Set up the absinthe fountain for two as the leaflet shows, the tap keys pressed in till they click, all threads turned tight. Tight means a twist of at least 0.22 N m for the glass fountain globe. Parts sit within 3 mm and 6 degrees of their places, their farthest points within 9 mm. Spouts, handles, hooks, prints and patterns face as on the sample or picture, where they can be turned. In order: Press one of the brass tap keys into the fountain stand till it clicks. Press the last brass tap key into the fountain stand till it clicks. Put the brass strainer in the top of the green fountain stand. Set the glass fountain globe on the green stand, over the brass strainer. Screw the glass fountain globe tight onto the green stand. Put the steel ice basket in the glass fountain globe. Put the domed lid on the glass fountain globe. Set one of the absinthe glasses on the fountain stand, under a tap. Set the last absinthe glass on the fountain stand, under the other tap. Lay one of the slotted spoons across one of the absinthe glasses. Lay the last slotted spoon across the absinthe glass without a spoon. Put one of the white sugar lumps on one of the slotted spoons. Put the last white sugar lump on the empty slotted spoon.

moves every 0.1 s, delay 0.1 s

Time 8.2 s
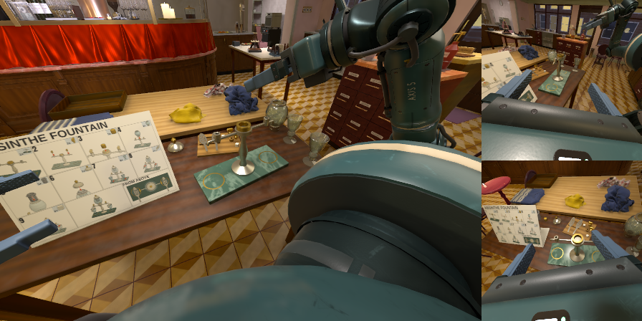C543 R516525345437550560567495574110e598555322 L428552285565507575575512434110e404595188 E457541

hold
E510499
E535496
E568491
E600487
E619485
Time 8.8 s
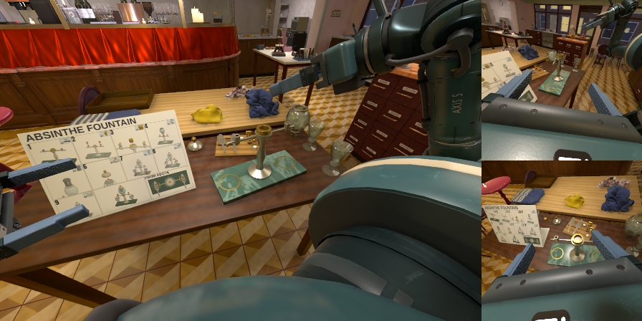C541 R542525339453550573582495557110e617556298 L443552300581507559558512419110e398596211 E470540

E621485
E604487
E572491
hold
hold
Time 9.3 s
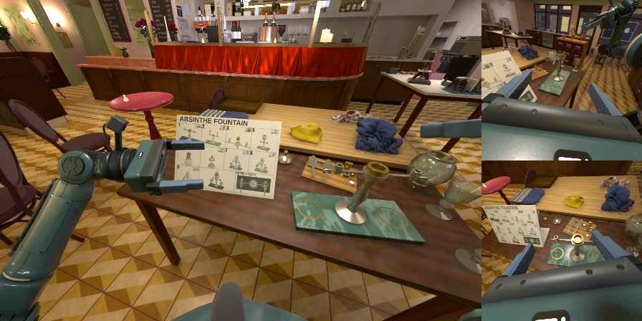C537 R591527305494550587599495510110e637557233 L487554320599507512511512401110e403597264 E499536

hold
hold
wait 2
R500500501500500500460
R502503504499499500460
R505507510497498499460
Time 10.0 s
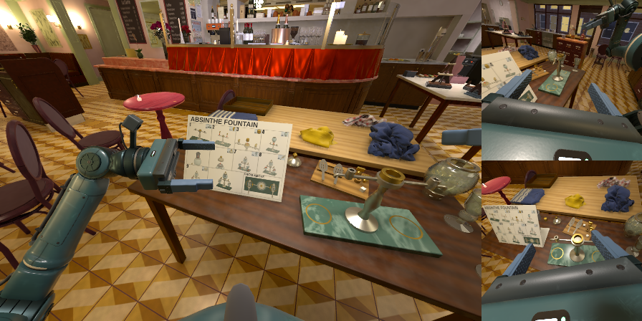C537 R592527304495550587599495509101e637557231 L488554320599507511510512401110e403597265 E500536

R509513519494496499460
R513519527491493498460
R517524534489492498460
R519527538489492498460
R522529540489492498468
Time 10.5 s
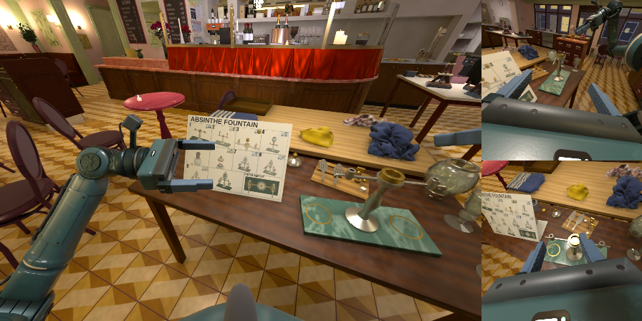C537 R599536318488563577598494520056e637554232 L488554320599507511510512401110e403597265 E500536

R523529539490493498500
R524529538492494498500
R525529538494495498500
R526529538494495498500
R526528537495496499500
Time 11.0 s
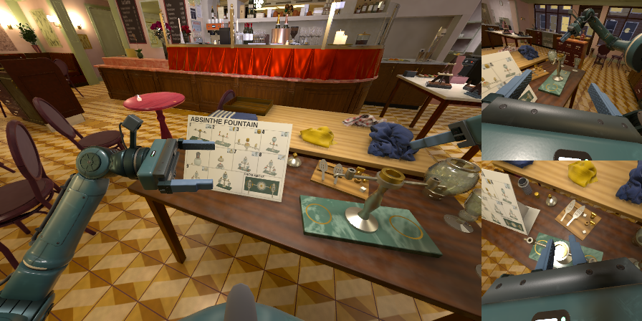C537 R613554341481576563594495534028e638540238 L488554320599507511510512401110e403597265 E500536

R523525533496497499500
R520522528497498499500e495479522
R514515520498498499500
R509509512
R504503506
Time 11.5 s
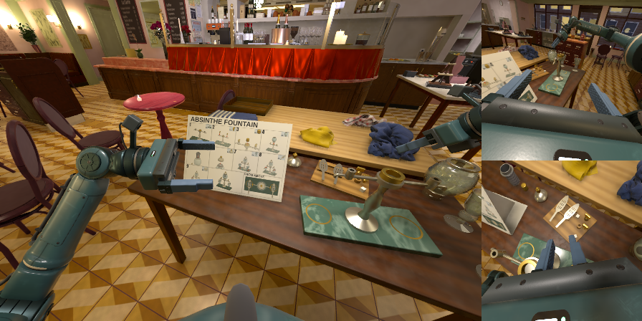C537 R621564354479579557592496539028e636529248 L488554320599507511510512401110e403597265 E500536

R501501501500500500500
hold
R500500500
hold
B499498501
B497495504
B494492508
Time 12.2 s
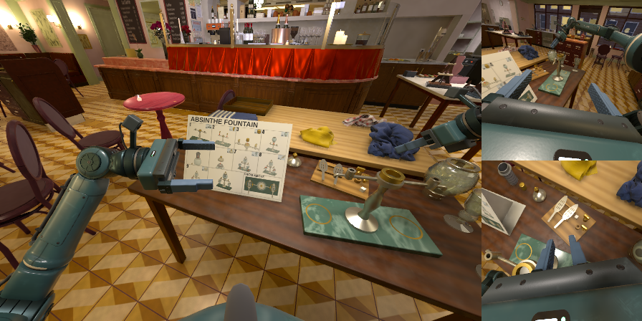C537 R622564355479579557592496539028e636529248 L488554320599507511510512401110e403597265 E500536

B491488511
B489485513
B487481515
B485478518
B483475521
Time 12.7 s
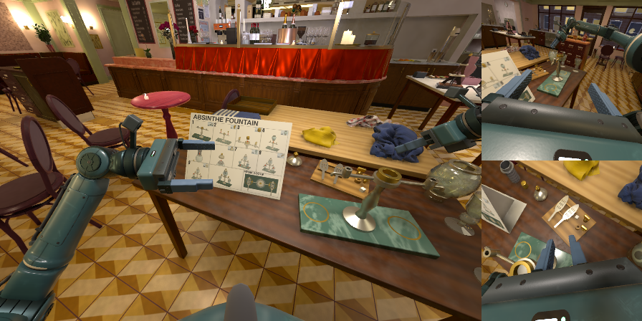C537 R622564355479579557592496539028e636529248 L488554320599507511510512401110e403597265 E500536

B482473523
B480470525
B479469527
B477466530
B476464530
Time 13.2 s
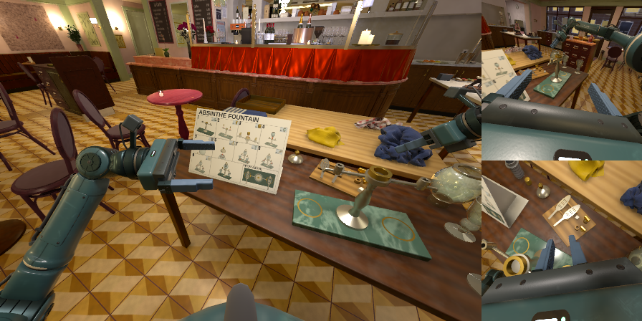C537 R622564355479579557592496539028e637529249 L488554320599507511510512401110e405597263 E500536

B475462532
B474461533
B474461533
B474460534
B473460534
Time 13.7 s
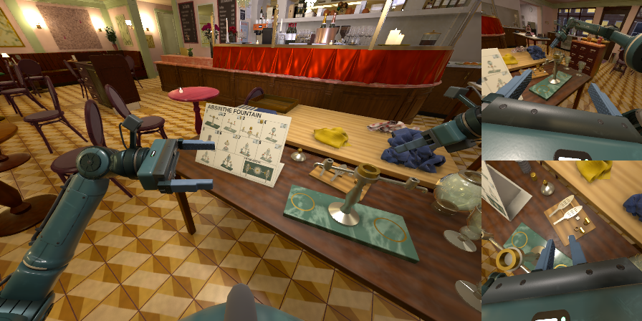C537 R622564355479579557592496539028e636529248 L488554320599507511510512401110e403597265 E500536

B473460534
B474461533
B474461533
B475463532
B476464531
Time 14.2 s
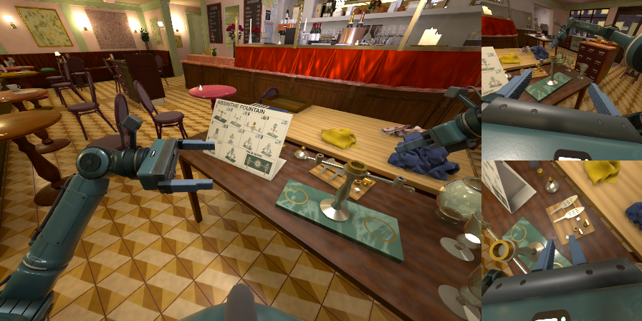C537 R622564355479579557592496539028e635529248 L488554320599507511510512401110e403597265 E500536

B477465530
B478467527
B479469526
B481472524
B483475522
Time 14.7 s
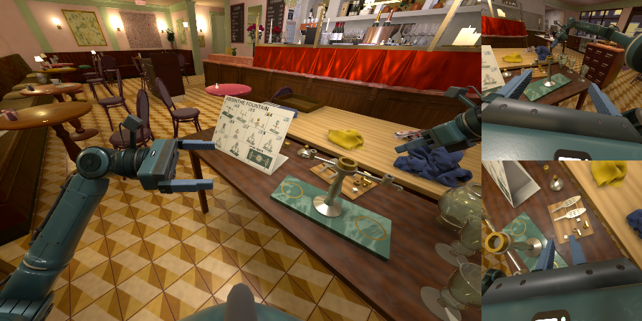C537 R622564355479579557592496539028e637529249 L488554320599507511510512401110e404597263 E500536

B484477519
B487481516
B489484514
B491487511
B493491508
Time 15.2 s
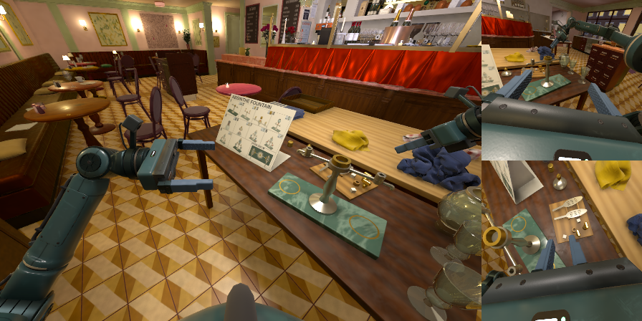C537 R622564355479579557592496539028e636529248 L488554320599507511510512401110e404597264 E500536

B496494505
hold
hold
hold
hold
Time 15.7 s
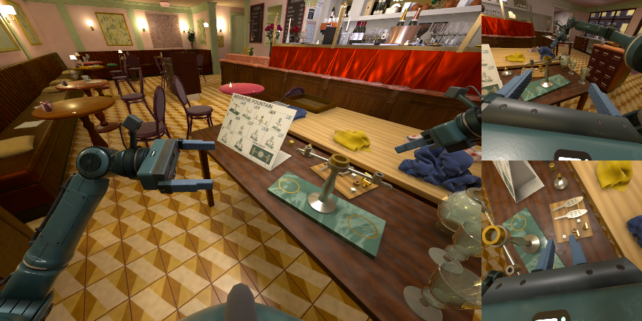C537 R622564355479579557592496539028e635529248 L488554320599507511510512401110e403597265 E500536

hold
hold
hold
Re499493500
hold
R499499500e498489499
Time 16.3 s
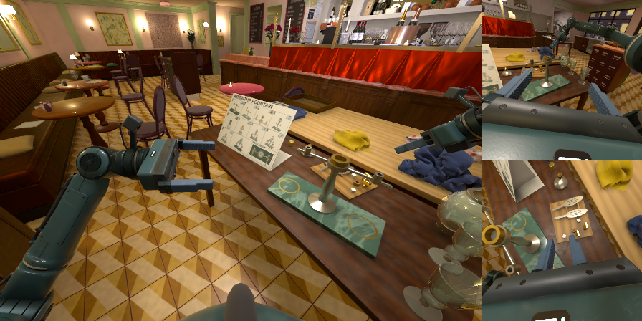C537 R622564355479579557592496539028e635528248 L488554320599507511510512401110e403598265 E500536

Re497487499
R501498496
R502497490
R505495478
R507493467
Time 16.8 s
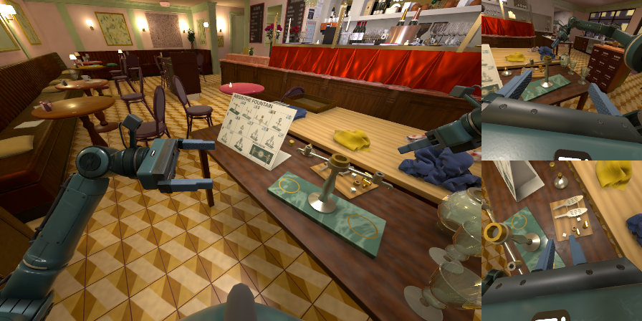C537 R624562348480579557592496539028e636529243 L488554320599507511510512401110e403597265 E500536

R508494458
R508498452499499500500e499578482
R508508450e491574485
R508519449498499500500e486562480
R506533457497499500500e484550477
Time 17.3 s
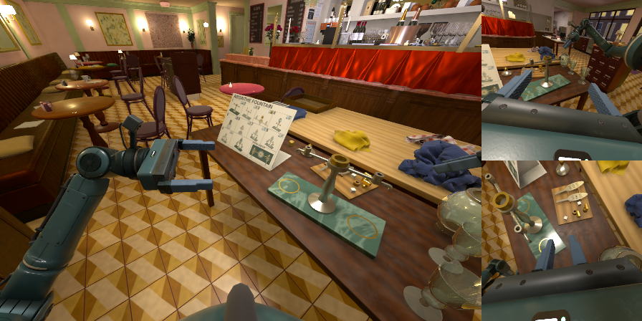C537 R627565325478580557592497540028e634565232 L488554320599507511510512401110e403597265 E500536

R502543468497499499500
R499550486497499499500
R497551503496498499500
R496548520496498499500
R498541533497498500500
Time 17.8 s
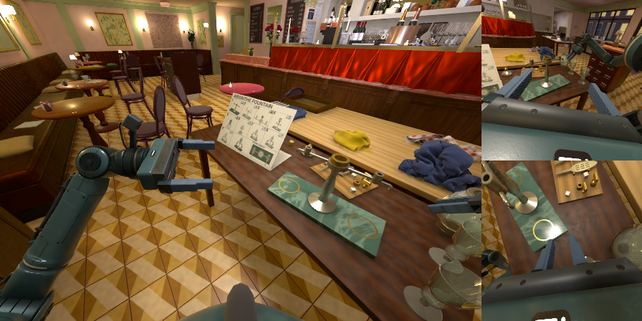C537 R627590321478583551591498542028e629579226 L488554320599507511510512401110e403597265 E500536

R500532542498498500500e508487529
R502524547498498499500e507485538
R504517547498499499500e504487543
R507512545498500499500e497495545
R509509545499500499500e487507550
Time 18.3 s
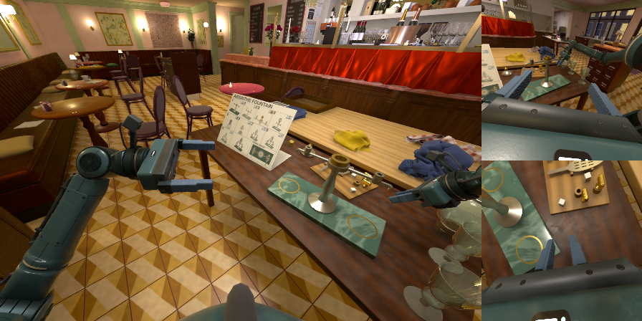C537 R629603346478586546589499545028e630573246 L488554320599507511510512401110e403597265 E500536

R509508549499499500500e479509557
R507507551499499500500e475502560
R507504548499499499500
R506502538499499499500
R505501525
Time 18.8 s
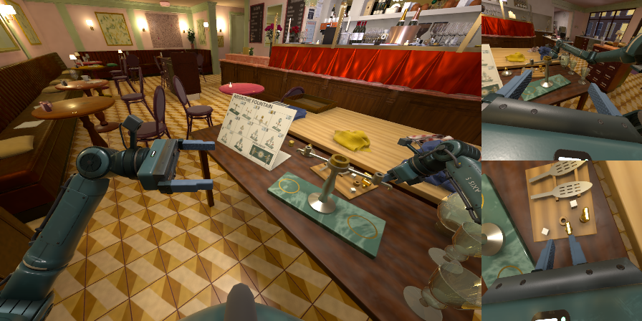C537 R632607369476587543588501547028e618572275 L488554320599507511510512401110e403598265 E500536

R503500515
hold
hold
hold
R500503502
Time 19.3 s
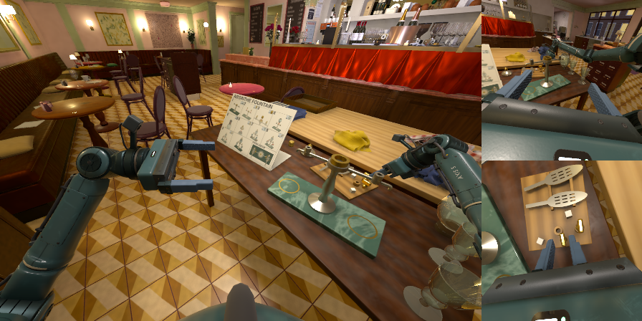C537 R633608371477587544588501547028e616570279 L488554320599507511510512401110e403598265 E500536

R499507503
R497513504
R497517505
R498516504
R499512502
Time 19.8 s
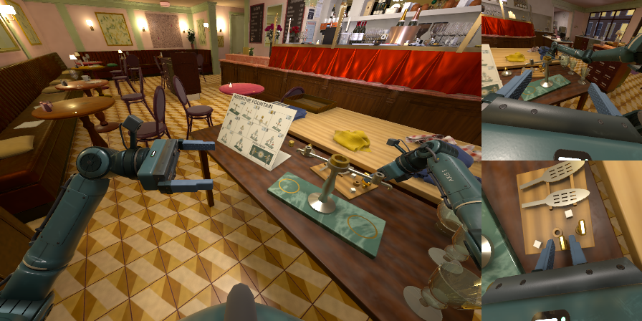C537 R632614373476587544588501547028e613571281 L488554320599507511510512401110e403598265 E500536

R500510500
R500508500
R500505500
hold
hold
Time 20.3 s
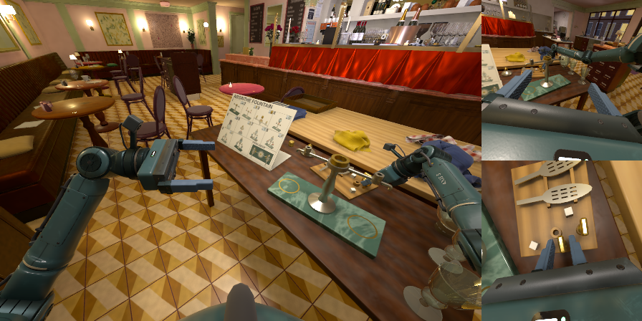C537 R632618374476587544588501547028e613572282 L488554320599507511510512401110e403598265 E500536

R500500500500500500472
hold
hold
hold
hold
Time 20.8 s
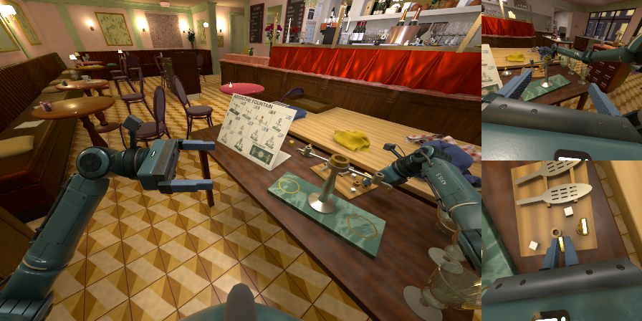C537 R632618374476587544588501547011e613572282 L488554320599507511510512401110e403598265 E500536

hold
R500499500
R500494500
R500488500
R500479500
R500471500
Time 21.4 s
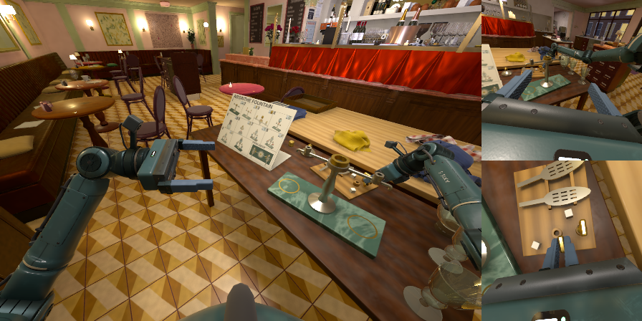C537 R632613374477587544588500547012e614570281 L488554320599507511510512401110e403598265 E500536

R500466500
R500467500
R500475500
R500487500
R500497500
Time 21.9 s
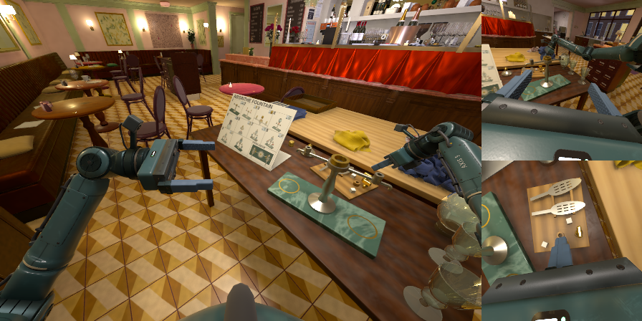C537 R632598373476587544588501547000e616565282 L488554320599507511510512401110e403598265 E500536

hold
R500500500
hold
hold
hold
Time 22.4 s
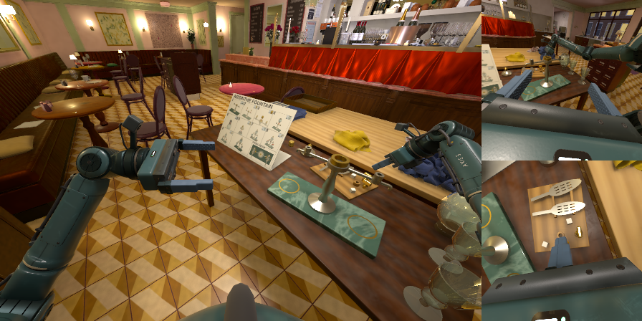C537 R632598373476587544588501547000e616565282 L488554320599507511510512401110e403598265 E500536

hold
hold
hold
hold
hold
